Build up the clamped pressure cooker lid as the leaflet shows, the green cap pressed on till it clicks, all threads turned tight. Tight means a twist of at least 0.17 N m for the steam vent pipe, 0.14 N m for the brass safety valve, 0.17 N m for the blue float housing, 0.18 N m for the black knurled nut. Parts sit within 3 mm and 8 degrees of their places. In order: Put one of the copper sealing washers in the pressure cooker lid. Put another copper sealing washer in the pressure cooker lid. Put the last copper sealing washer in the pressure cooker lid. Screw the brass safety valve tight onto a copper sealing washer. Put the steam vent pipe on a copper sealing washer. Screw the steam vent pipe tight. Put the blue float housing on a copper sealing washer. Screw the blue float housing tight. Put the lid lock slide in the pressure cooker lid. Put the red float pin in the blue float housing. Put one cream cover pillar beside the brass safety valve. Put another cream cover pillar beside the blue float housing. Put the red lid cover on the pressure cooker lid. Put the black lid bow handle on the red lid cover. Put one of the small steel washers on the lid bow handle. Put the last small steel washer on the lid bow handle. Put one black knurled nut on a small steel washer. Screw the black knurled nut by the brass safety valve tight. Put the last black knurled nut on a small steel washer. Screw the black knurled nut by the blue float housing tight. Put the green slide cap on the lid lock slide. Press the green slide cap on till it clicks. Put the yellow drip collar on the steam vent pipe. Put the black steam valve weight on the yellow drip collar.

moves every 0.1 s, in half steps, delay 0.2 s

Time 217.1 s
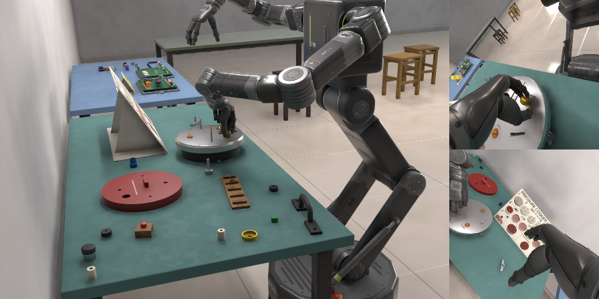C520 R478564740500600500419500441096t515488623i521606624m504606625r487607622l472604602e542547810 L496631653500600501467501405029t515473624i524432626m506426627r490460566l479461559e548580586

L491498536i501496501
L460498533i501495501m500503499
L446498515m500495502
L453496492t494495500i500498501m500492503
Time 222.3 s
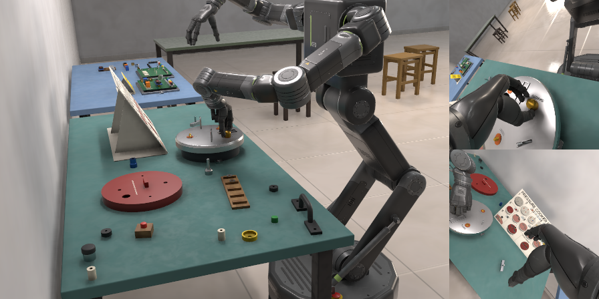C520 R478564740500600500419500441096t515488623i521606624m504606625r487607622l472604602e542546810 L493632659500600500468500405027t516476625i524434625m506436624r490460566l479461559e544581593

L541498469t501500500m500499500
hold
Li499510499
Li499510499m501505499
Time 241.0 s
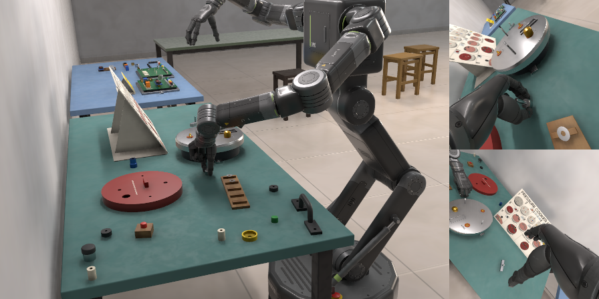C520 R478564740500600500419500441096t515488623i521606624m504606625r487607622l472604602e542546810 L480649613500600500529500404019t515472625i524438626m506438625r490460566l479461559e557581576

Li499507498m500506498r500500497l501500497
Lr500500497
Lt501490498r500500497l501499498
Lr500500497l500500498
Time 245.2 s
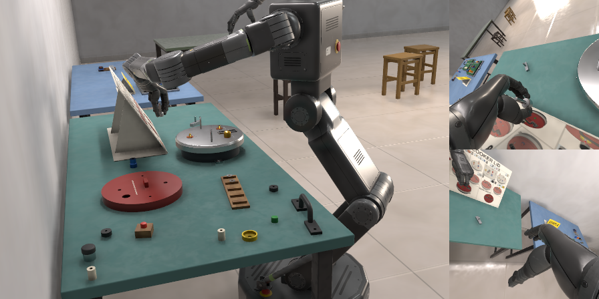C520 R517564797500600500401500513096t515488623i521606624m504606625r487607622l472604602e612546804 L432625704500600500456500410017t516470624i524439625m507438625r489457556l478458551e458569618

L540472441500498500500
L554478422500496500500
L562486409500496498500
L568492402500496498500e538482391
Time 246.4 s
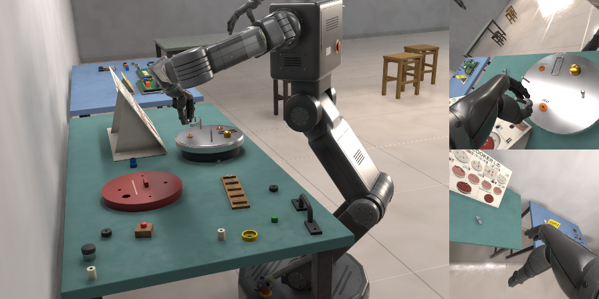C520 R517564797500600500401500513096t515488623i521606624m504606625r487607622l472604602e612546804 L461622663500600500461500408017t516470624i524439625m507438625r489457556l478458551e477560572

L500500500
hold
hold
hold
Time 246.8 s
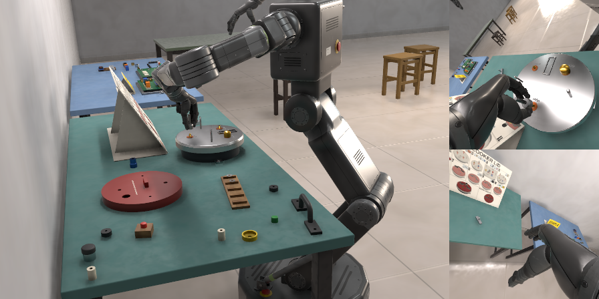C520 R517564797500600500401500513096t515488623i521606624m504606625r487607622l472604602e612546804 L463625659500600500461500408017t516470624i524439625m507438625r489457556l478458551e480559569

hold
L498500502
hold
hold
hold
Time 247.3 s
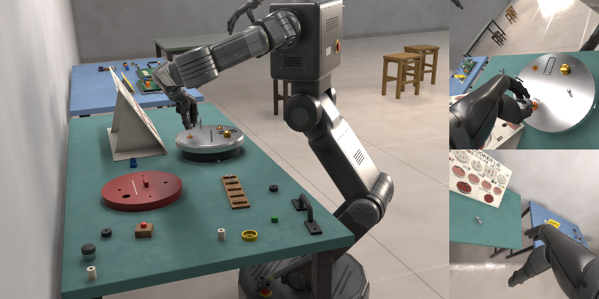C520 R517564797500600500401500513096t515488623i521606624m504606625r487607622l472604602e612546804 L463625660500600500461500408017t516470624i524439625m507438625r489457556l478458551e479559570

L500510500
L500520500
L500524500
L500520500
L500514500t500489497
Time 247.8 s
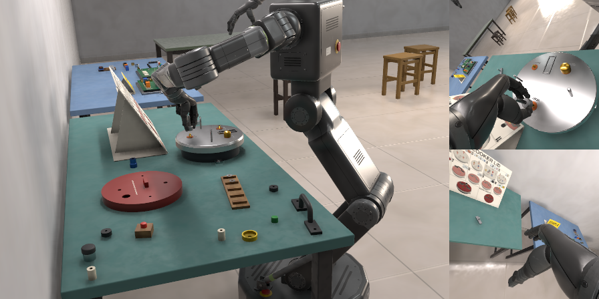C520 R517564797500600500401500513096t515488623i521606624m504606625r487607622l472604602e612546804 L463627660500600500461500408017t516470624i524439625m507438625r489457556l478458551e479560570

L500508500
L500506500
L500506500
L500506500
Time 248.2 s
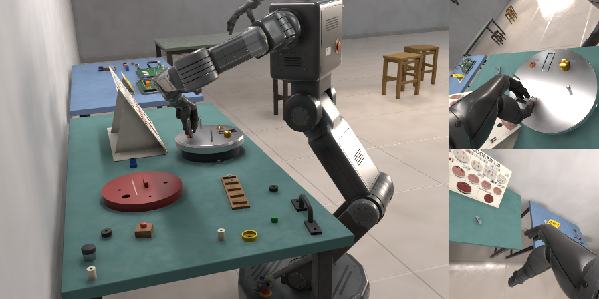C520 R517564797500600500401500513096t515488623i521606624m504606625r487607622l472604602e612546804 L463630660500600500461500408017t516470624i524439625m507438625r489457556l478458551e479561571

hold
hold
L500500500t500487497
L500502500500504500500t501486496i498507498m499506498
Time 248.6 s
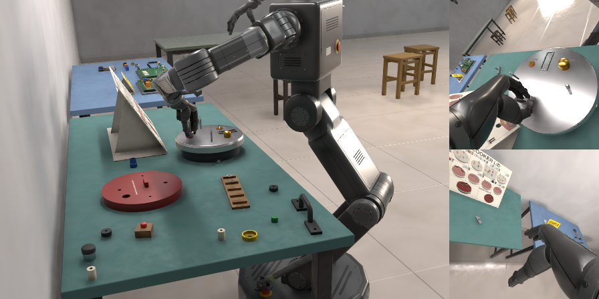C520 R517564797500600500401500513096t515488623i521606624m504606625r487607622l472604602e612546804 L463632660500600500461500408017t516470624i524439625m507438625r489457556l478458551e479562571

L500502500500532500500
L500502500500562500500
L500502500500580500500i499507498
L500502502500586500500t500486496e456516561
L500502500500588500500
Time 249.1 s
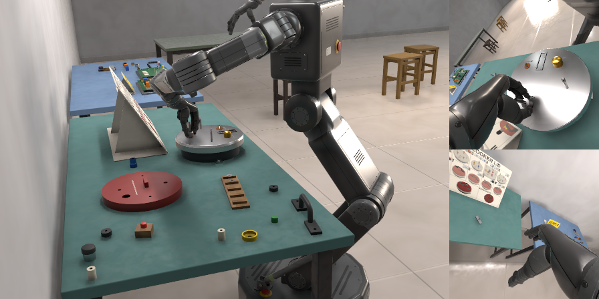C520 R517564797500600500401500513096t515488623i521606624m504606625r487607622l472604602e612546804 L463632660500600500443500418016t516470624i523439625m506439625r489457556l478458551e476564574

L500500500498586500500
L500500500498586500500
L500500500498584500500
L500500500500584500500
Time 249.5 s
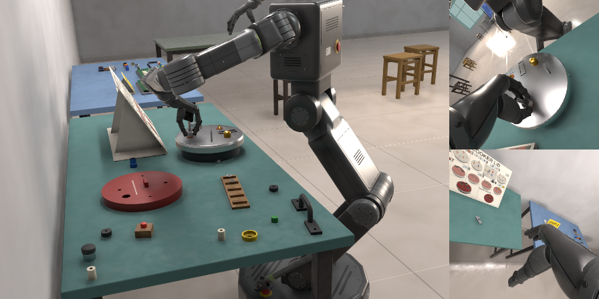C520 R517564797500600500401500513096t515488623i521606624m504606625r487607622l472604602e612547804 L463632660500600501407500463016t517470624i524439625m506439625r489457556l478458551e468567586

L500500500500580500500t498486496
L500500500500554500500
hold
L500500500498506500500
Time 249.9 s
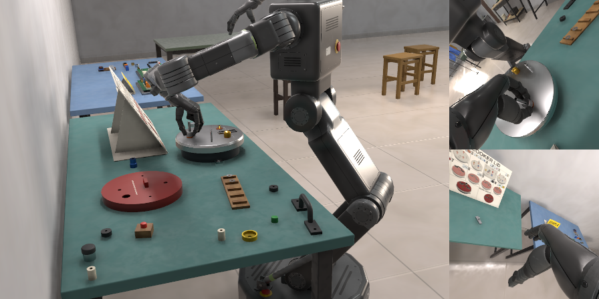C520 R517564797500600500401500513096t515488623i521606624m504606625r487607622l472604602e612547804 L463632660500600501402500519016t516470624i524439625m506439625r489457556l478458551e463569598

hold
hold
L500496500t499493498i499504499m500503499
L500490500t500501500i500501500m500501500
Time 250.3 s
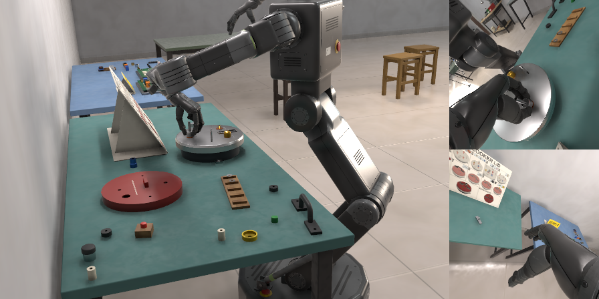C520 R517564797500600500401500513096t515488623i521606624m504606625r487607622l472604602e612547804 L463632660500600500404500529016t516470624i524439625m506439625r489457556l478458551e462570600

Li500499500m500499500
L500494500502494500500t500501500i500498500m500499500
L500498498502470500500t500501500m500498500e506492479
L500498498500444500500t500502500i500498500m500498500
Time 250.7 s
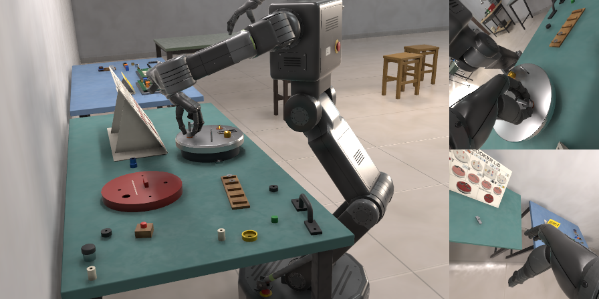C520 R517564797500600500401500513096t515488623i521606624m504606625r487607622l472604602e612547804 L463631660500600500404500529020t516472625i524437626m506438626r489457556l478458551e462569600

L500498498500428500500t500506499i500494499m500494499r500502504l501502502
L502500496500430500500t499502500i500497500m500498500l501502503
L504500485500454500500t499499500i500499500m501499500l501503504
L508500479r500501505l500501505
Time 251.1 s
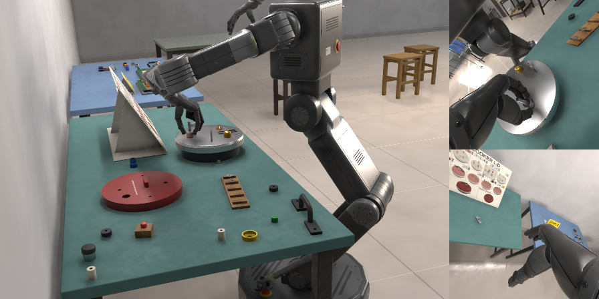C520 R517564797500600500401500513096t515488623i521606624m504606625r487607622l472604602e612546804 L463631660500600500400500497026t516474624i524433626m506434625r490457557l478459551e465568594

L516500496
L521500522r500501505
L507500544r500500502l501500502
L489498547r500500502
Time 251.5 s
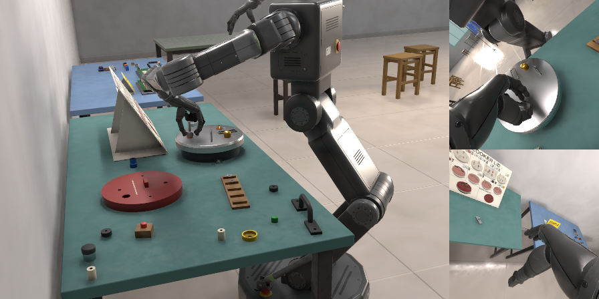C520 R517564797500600500401500513096t515488623i521606624m504606625r487607622l472604602e612546804 L465631658500600500403500477026t515474624i524432626m506433625r490459563l478461557e468568587

L471498531t496491499
L464498502t499495499e491494513
L472498467t500499500e502486486
L492498445
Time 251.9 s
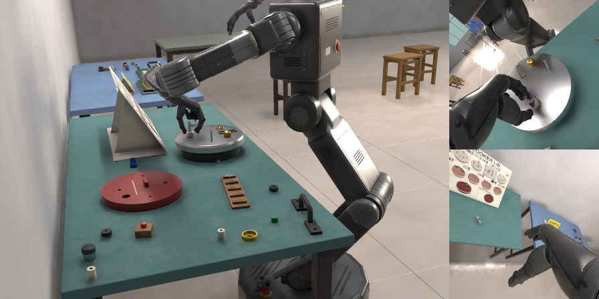C520 R517564797500600500401500513096t515488623i521606624m504606625r487607622l472604602e612546804 L463631665500600500403500477027t515474624i524432626m507433625r490460566l479461559e465570594

L515500450i500503499m500499500
L529500471t500501500i499509498
L532500498500500500500i499506499m500504499
L529500525i500501500m500503499
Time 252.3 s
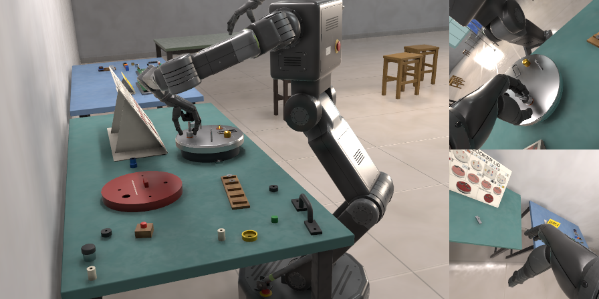C520 R517564798500600500401500513096t515488623i521606624m504606625r487607622l472604602e612546804 L461631659500600500403500477029t515473624i524429626m506429627r490460566l479461559e467567589

L509500543i500499500
L489498547
L471496531t497492499i500499500
L464498502
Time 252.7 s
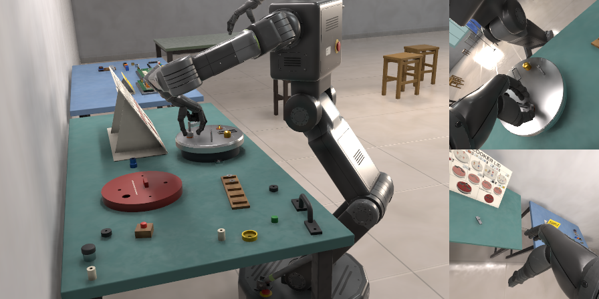C520 R517564797500600500401500513096t515488623i521606624m504606625r487607622l472604602e612546804 L465632661500600500403500477032t517480625i524434625m506433625r490460566l479461559e467568590

L474498467t500499500
L492500447
L515500450
L529498471i500508499e513486468
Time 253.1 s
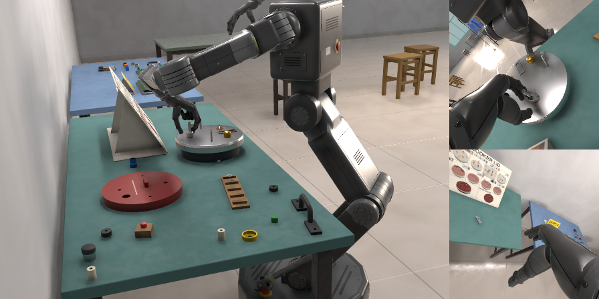C520 R517564798500600500401500513096t515488623i521606624m504606625r487607622l472604602e612546804 L460631664500600500403500477027t515473624i523430626m506433625r490460566l479461559e465569593

L534500498i500506499
L527498525i500501500
L507498544
L489498547
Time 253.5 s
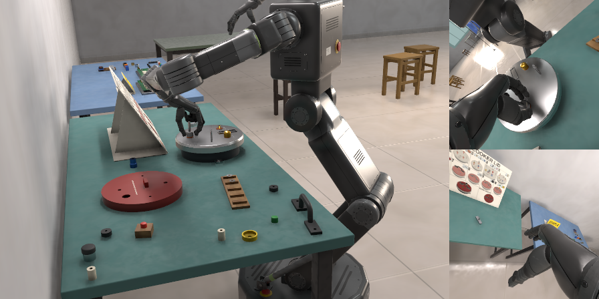C520 R517564797500600500401500513096t515488623i521606624m504606625r487607622l472604602e612547805 L465631658500600500403500477026t515474624i524433625m506433625r490460566l479461559e468567587

L473498531t497492498
L464498502t499495499
L474498467t500499500
L494500446
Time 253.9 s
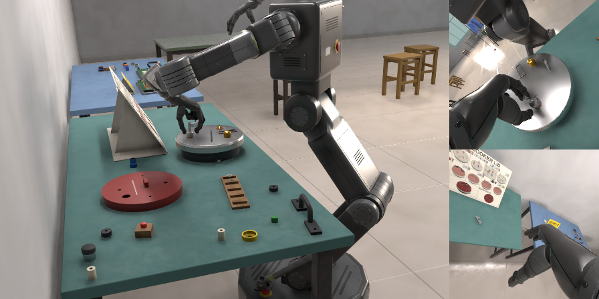C520 R517564797500600500401500513096t515488623i521606624m504606625r487607622l472604602e612547804 L463631665500600500403500477026t515474624i524433625m506433625r490460566l479461559e465569594

L515500450t500501500
L527500469i500508499
L532500498i500505499
L529498525i500501500
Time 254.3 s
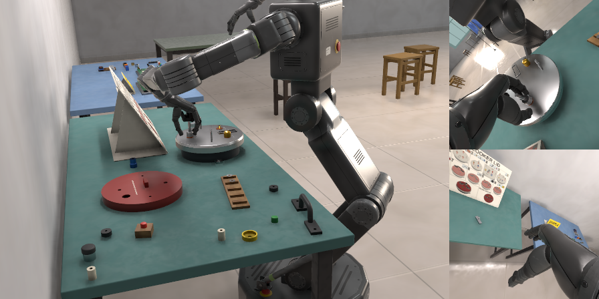C520 R517564798500600500401500513096t515488623i521606624m504606625r487607622l472604602e612547804 L461631659500600500403500477029t515473624i524429626m506429626r490460566l479461559e467568589

L509498543i500499500
L489498547e479506545
L473498531t497492499
L464498504
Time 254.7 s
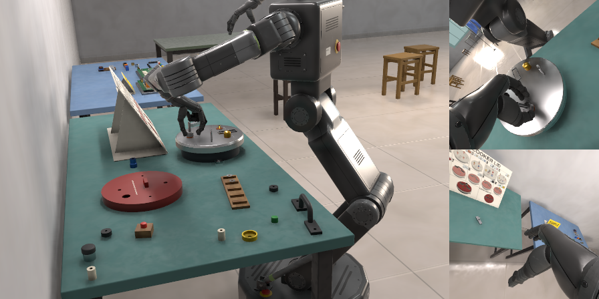C520 R517564797500600500401500513096t515488623i521606624m504606625r487607622l472604602e612547804 L465632661500600500403500477032t518480625i524433625m506433625r490460566l479461559e467569590

L474498469t500499500
L488498447
L499500452
Li500509499
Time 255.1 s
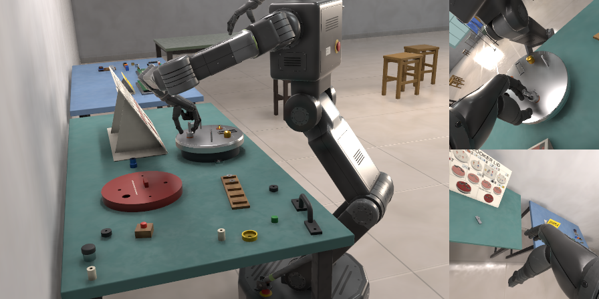C520 R517564798500600500401500513096t515488623i521606624m504606625r487607622l472604602e612547804 L460631664500600500403500477026t515473624i524431626m506433625r490460566l479461559e465569593

Li499509499
Li499508498m501507498
Li499508498m501509498
Li499508498m500510497
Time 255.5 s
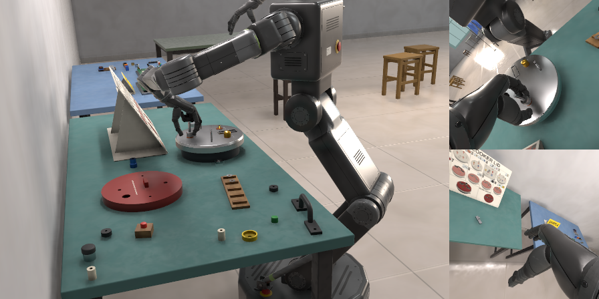C520 R518564797500600500401500513096t515488623i521606624m504606625r487607622l472604602e612547805 L461631659500600501403501477031t515473624i524429626m506427627r490460566l479461559e467568589

L497498492i499508498m500511497
L511500489i499508498m500512497
L525500491i499508498m500513496
L529498509i499504499
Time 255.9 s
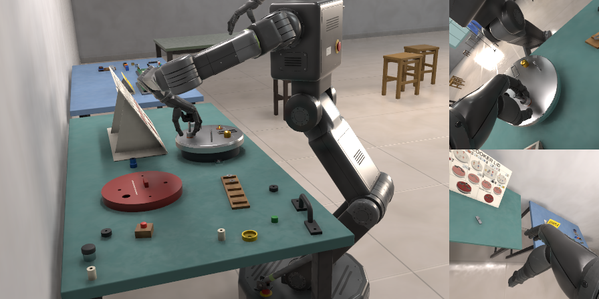C520 R517564797500600500401500513096t515488623i521606624m504606625r487607622l472604602e612547805 L461631658501600500403501477029t515473624i524432625m506427626r490460566l479461559e467568589

L523498530i500497501m500507497
L505498546i500494502m500501500
L487498546m500495502
L471498527t497492499m500493503
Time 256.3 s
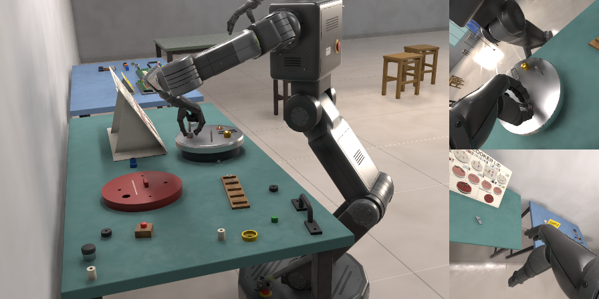C520 R517564797500600500401500513096t515488623i521606624m504606625r487607622l472604602e612547804 L465632659500600500403500477024t517478625i523438624m506440623r490460566l479461559e467568588

L465498496t499497500e493492509
L476498462
L496498444m500499500
L519500450t501501500i501503499
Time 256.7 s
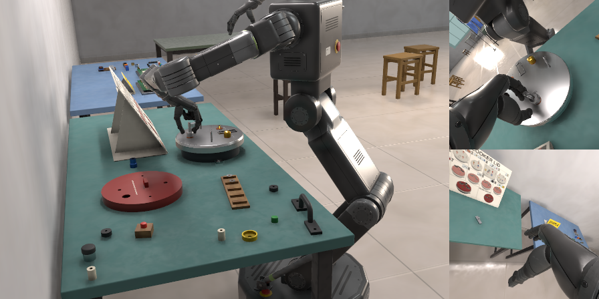C520 R517564798500600500401500513096t515488623i521606624m504606625r487607622l472604602e612547804 L461632665500600500403500477025t514473624i523433626m506433625r490460566l479461559e465569594

L531500474i501508499
L533500504i500505499m500504499
L526500531i500501500m500503499
L505500546m500501500
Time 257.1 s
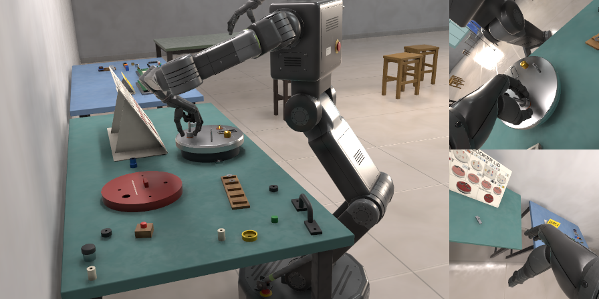C520 R517564797500600500401500513096t515488623i521606624m504606625r487607622l472604602e612547805 L463632657500600500403500477027t515474625i524432626m506431626r490460566l479461559e468567587

L485498546t497495499i500499500
L469496528t496491498
L465498496t499496499
L477498460
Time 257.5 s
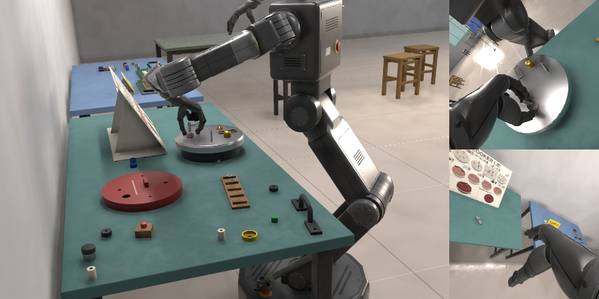C520 R517564797500600500401500513096t515488623i521606624m504606625r487607622l472604602e612547804 L464632664500600500403500477029t516477625i524433625m506433625r490460566l479461559e466569593

L498500444t500501501
L519500452e516484460
L530498477i500508499
L533498504
